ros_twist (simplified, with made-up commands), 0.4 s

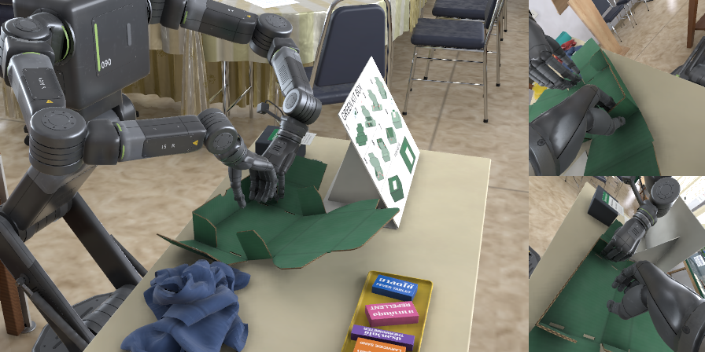R 465 -83 96, 6 -2 -100, 19 98 -1, 25, tips 15 27 124, 21 66 125, 4 67 125, -12 67 122, -28 70 110. L 439 64 31, -4 0 -100, 17 99 -1, 0, tips 17 -41 124, 20 -53 124, 6 -51 125, -12 -48 120, -27 -50 109. Base. Camera 1129 -1319 869, -40 79 -46, 89 45 0

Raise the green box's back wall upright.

right_twist: {linear: {x: 0.071, y: -0.200, z: 0.031}, angular: {x: -0.05, y: -0.20, z: -0.02}}
right_gripper: {position: 0.025}
right_thumb: {thumb_x: 0.000, thumb_y: 0.000, thumb_z: 0.000}
right_index: {index_x: 0.000, index_y: 0.000, index_z: 0.000}
right_middle: {middle_x: 0.000, middle_y: 0.000, middle_z: 0.000}
right_ring: {ring_x: 0.000, ring_y: 0.000, ring_z: 0.000}
right_little: {little_x: 0.000, little_y: 0.000, little_z: 0.000}
left_twist: {linear: {x: -0.001, y: -0.001, z: 0.000}, angular: {x: 0.00, y: 0.00, z: 0.00}}
left_gripper: {position: 0.000}
left_thumb: {thumb_x: 0.000, thumb_y: 0.000, thumb_z: 0.000}
left_index: {index_x: 0.002, index_y: -0.019, index_z: 0.011}
left_middle: {middle_x: 0.000, middle_y: 0.000, middle_z: 0.000}
left_ring: {ring_x: -0.002, ring_y: -0.003, ring_z: 0.002}
left_little: {little_x: 0.000, little_y: 0.000, little_z: 0.000}
cmd_vel: {linear: {x: 0.000, y: 0.000}, angular: {z: 0.000}}
